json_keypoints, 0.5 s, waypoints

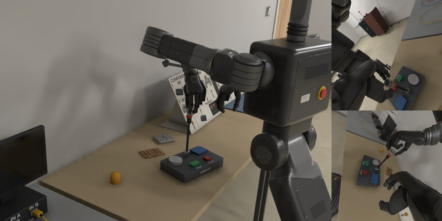R 320 -100 222, 0 0 -100, 39 92 0, 40, tips 15 19 124, 24 74 125, 6 74 126, -10 40 66, -21 39 59. L 351 103 255, 0 0 -100, 91 -41 0, 32, tips 15 -23 124, 23 -70 125, 6 -70 125, -10 -40 66, -22 -39 59. Base. Camera -694 1148 799, 70 -62 -35, -65 -76 5
{"right": {"points": [320.1, -100.0, 342.4, 308.4, -127.9, 222.4, 332.2, -72.4, 222.4], "thumb": [15.0, 18.8, 124.1], "index": [24.1, 74.2, 125.2], "middle": [5.8, 74.0, 125.5], "ring": [-9.7, 40.4, 65.9], "little": [-21.3, 38.7, 59.5]}, "left": {"points": [350.4, 102.6, 374.9, 374.7, 91.9, 254.9, 327.0, 113.6, 254.8], "thumb": [14.9, -23.0, 124.5], "index": [23.4, -70.4, 125.3], "middle": [5.8, -70.4, 124.9], "ring": [-10.0, -40.2, 65.7], "little": [-21.5, -39.2, 59.4]}, "base": [0.0, 0.0, 0.000]}

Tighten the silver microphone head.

{"right": {"points": [319.8, -99.4, 342.9, 308.1, -127.5, 223.0, 332.0, -72.0, 222.9], "thumb": [14.8, 18.1, 124.1], "index": [24.1, 74.3, 125.2], "middle": [5.8, 74.1, 125.5], "ring": [-9.7, 40.4, 65.3], "little": [-20.6, 38.7, 58.9]}, "left": {"points": [349.8, 104.2, 374.9, 370.0, 121.6, 255.0, 330.9, 86.5, 254.8], "thumb": [15.0, -22.3, 124.4], "index": [23.3, -70.5, 125.3], "middle": [5.8, -70.5, 124.9], "ring": [-10.1, -40.2, 65.8], "little": [-21.1, -39.4, 59.0]}, "base": [0.1, 0.0, 0.000]}
